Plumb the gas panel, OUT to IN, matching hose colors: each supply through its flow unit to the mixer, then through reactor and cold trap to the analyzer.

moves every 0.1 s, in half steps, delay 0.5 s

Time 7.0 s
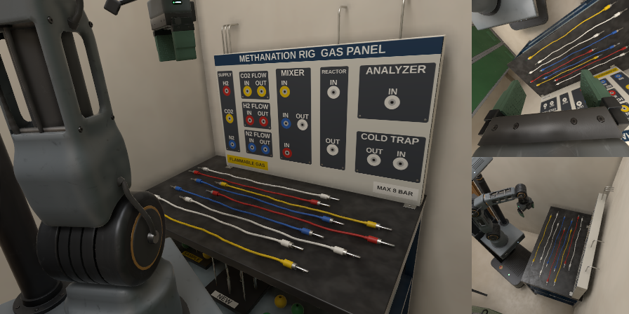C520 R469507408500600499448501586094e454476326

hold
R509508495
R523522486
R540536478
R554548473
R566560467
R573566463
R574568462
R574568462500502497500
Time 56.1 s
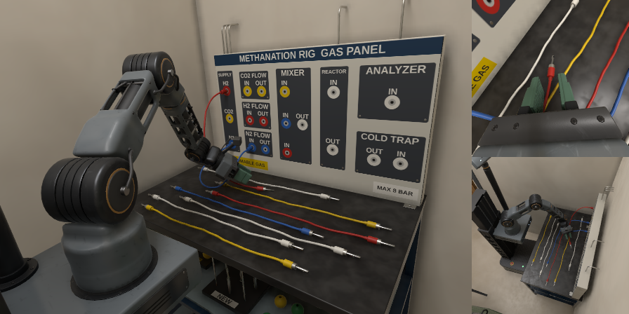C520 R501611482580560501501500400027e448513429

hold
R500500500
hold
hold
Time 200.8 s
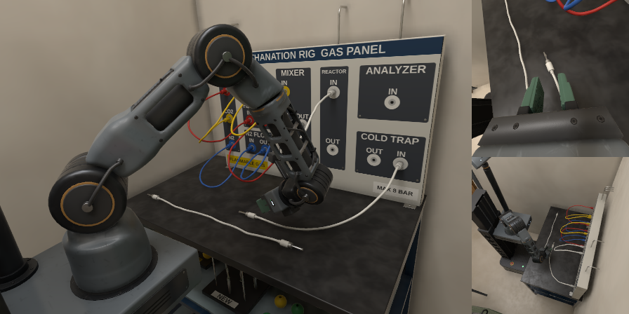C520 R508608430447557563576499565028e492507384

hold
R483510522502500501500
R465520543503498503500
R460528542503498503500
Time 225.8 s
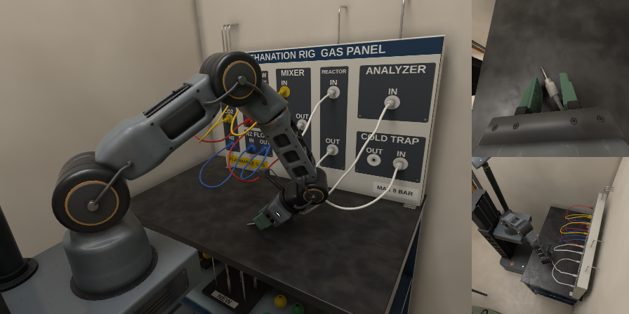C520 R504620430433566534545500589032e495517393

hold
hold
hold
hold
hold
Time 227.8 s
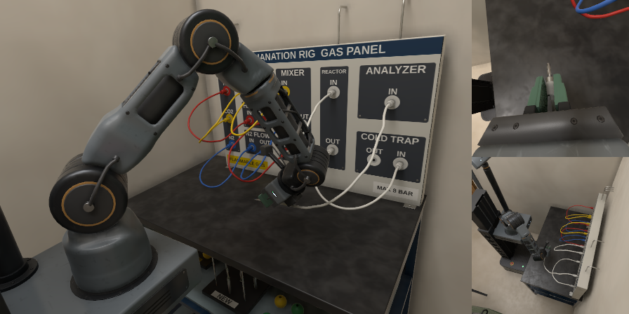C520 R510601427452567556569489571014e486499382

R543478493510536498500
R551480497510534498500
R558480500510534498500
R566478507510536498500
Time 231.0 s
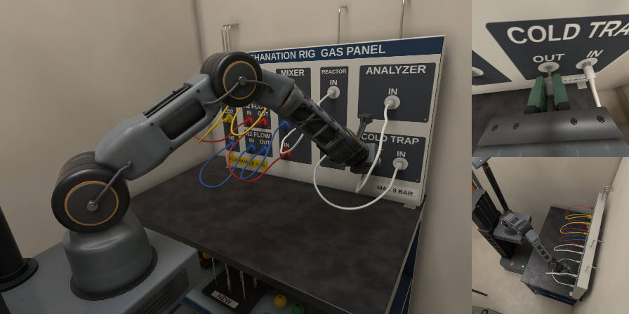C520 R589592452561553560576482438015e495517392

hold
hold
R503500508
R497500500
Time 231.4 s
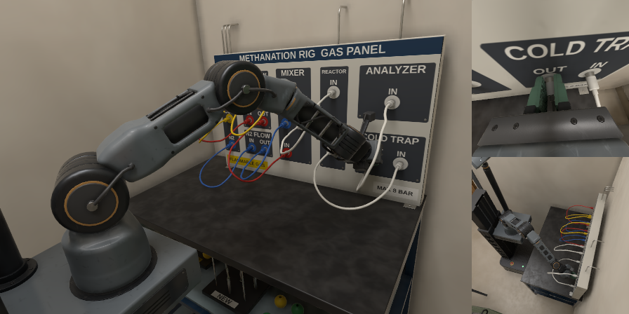C520 R592592456560554559576483438015e497521394

R496500499
R496500499501500498500
R498500499
hold
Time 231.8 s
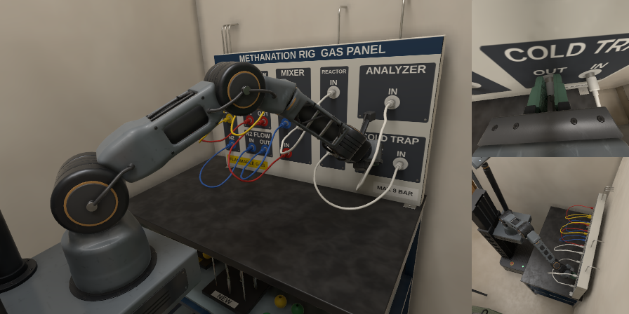C520 R592592456560554559576483438014e497521395

hold
R500500500500500500500
hold
hold
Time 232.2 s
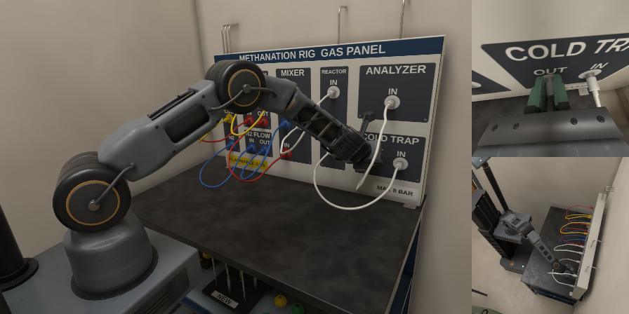C520 R592592456561552560576482438014e497520395

hold
R498500499500500500540
R498500499500500500540
R498500499500500500540
R498500499500500500540
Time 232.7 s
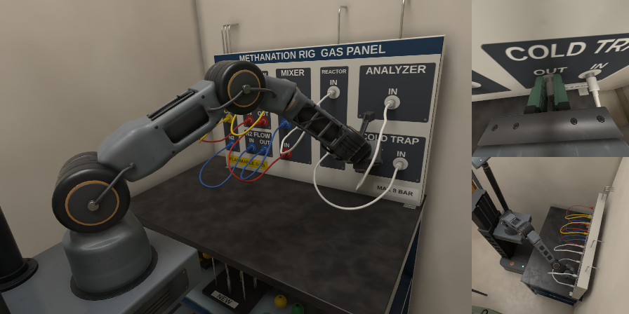C520 R592592456561553560576482438014e497521394

R498500499500500500540
R500498500500500500540
R500500500500500500537
hold
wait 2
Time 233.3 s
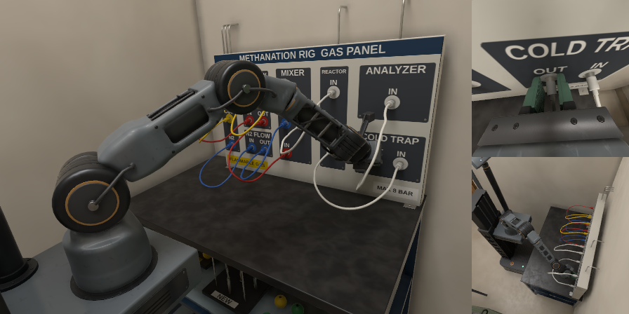C520 R592592456561553560576482438028e497521394

R500498500
R490490494
R478478483
R463462473497498500500
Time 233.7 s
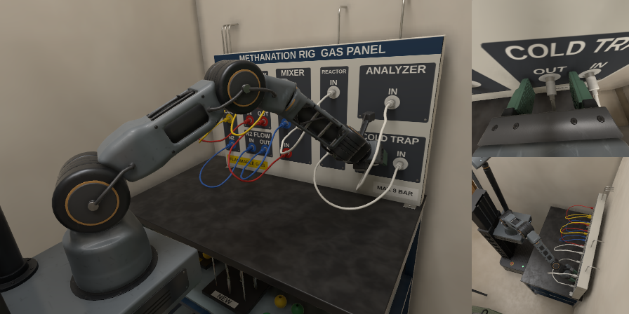C520 R592592456561552560576482438064e497520394

R451452471493494502500
R447440467492490501500
R446430461491486498500
R451428452496486499500
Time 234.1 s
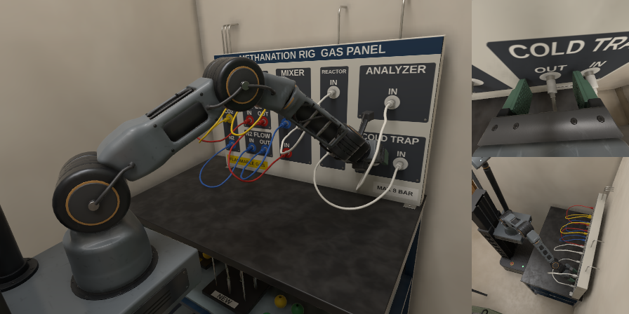C520 R590591455561552560576482438070e496519394

R457430446500488500500
R461430442502492501500
R461430442
R462432437502502501500
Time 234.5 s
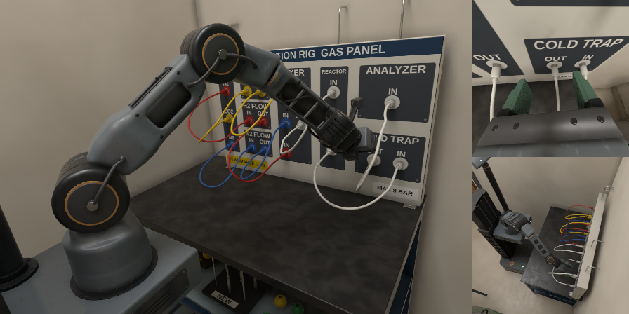C520 R580579448558555560580479443070e488505389

R466432436503506500500
R470436440503510500500
R476442445504512501500
R483454456506514502500
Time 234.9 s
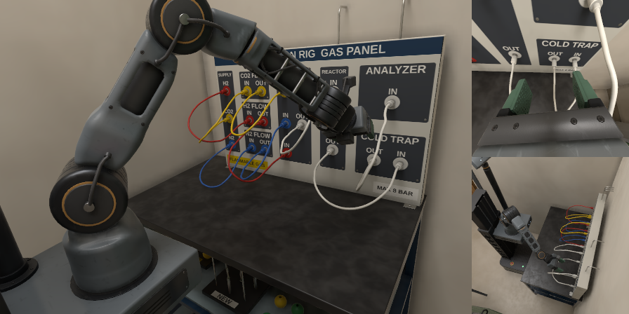C520 R570563436553555564583478449070e477492380

R489466467506512502500
R495480482
R498494493502502501500
hold
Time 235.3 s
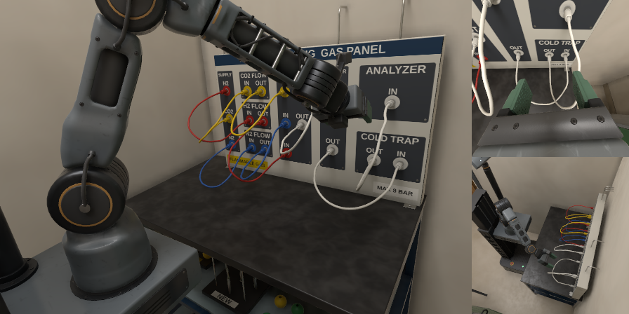C520 R563549422557554562580479444070e463483372

hold
hold
hold
hold
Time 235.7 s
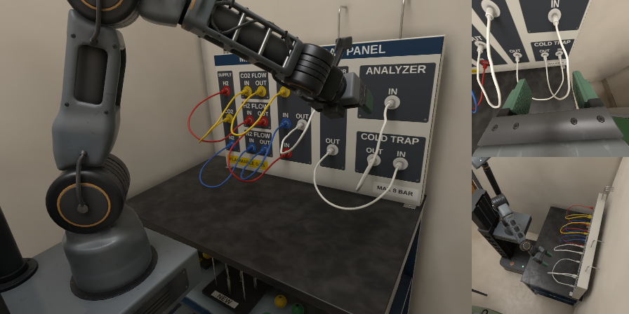C520 R561542416561552560577482438070e456479369

R502498501
hold
hold
hold
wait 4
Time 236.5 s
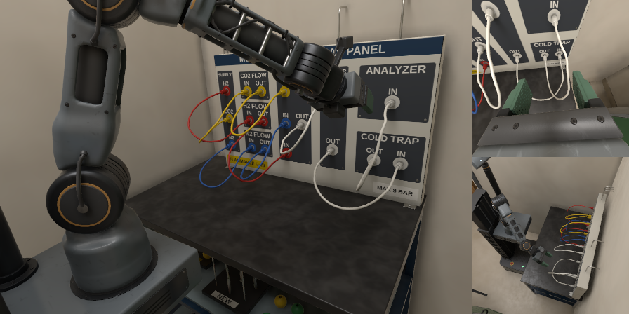C520 R561542416561552560576483438070e456479369

hold
hold
hold
hold
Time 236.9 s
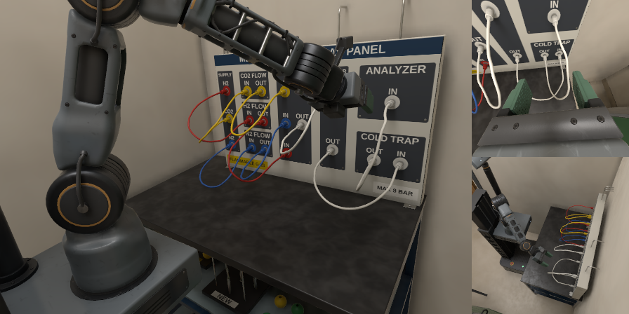C520 R561542416561552560576483438070e456479369

hold
hold
hold
hold
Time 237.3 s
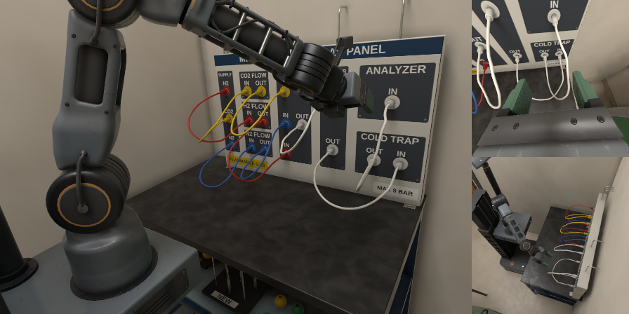C520 R561542416561552560576483438070e456479369

done
